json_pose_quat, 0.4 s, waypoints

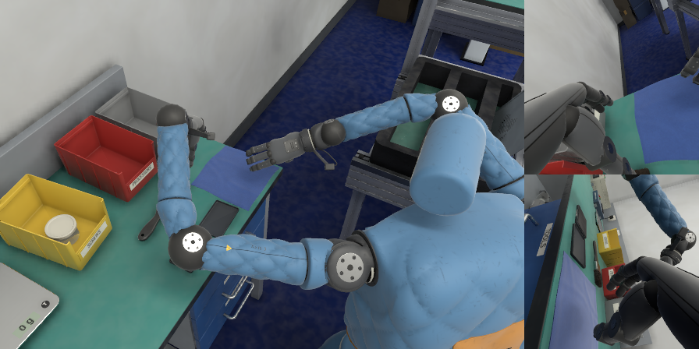R 546 301 82, 50 48 -72, -35 87 34, 55, tips 17 11 124, 27 82 125, 6 83 124, -16 83 121. L 600 481 139, 4 1 -100, -91 42 -3, 96, tips 17 12 122, 29 -105 124, 6 -106 125, -18 -107 121. Camera -278 590 978, 64 -23 -73, -30 -95 3
{"right": {"position": [0.546, 0.301, 0.082], "rotation": [0.297, -0.116, 0.921, 0.224], "gripper": 0.055, "thumb": [0.017, 0.011, 0.124], "index": [0.027, 0.082, 0.125], "middle": [0.006, 0.083, 0.124], "ring": [-0.016, 0.083, 0.121]}, "left": {"position": [0.600, 0.481, 0.139], "rotation": [0.020, -0.540, 0.842, -0.006], "gripper": 0.096, "thumb": [0.017, 0.012, 0.122], "index": [0.029, -0.105, 0.124], "middle": [0.006, -0.106, 0.125], "ring": [-0.018, -0.107, 0.121]}}

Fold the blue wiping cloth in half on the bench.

{"right": {"position": [0.534, 0.312, 0.048], "rotation": [0.327, -0.320, 0.869, 0.188], "middle": [0.006, 0.083, 0.125]}, "left": {"position": [0.648, 0.425, 0.056], "rotation": [0.003, -0.386, 0.922, -0.005], "index": [0.029, -0.106, 0.124], "middle": [0.006, -0.107, 0.125], "ring": [-0.018, -0.106, 0.121]}}
